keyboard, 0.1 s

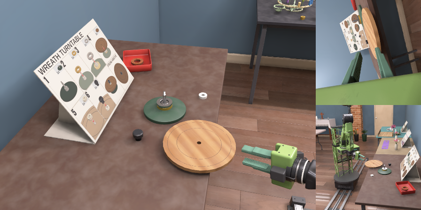R 226 643 613, -78 20 59, 17 98 -12, 36. Base. Camera 702, -2 60 80, 100 3 0

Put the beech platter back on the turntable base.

> a4 f12 w3 i2 j3
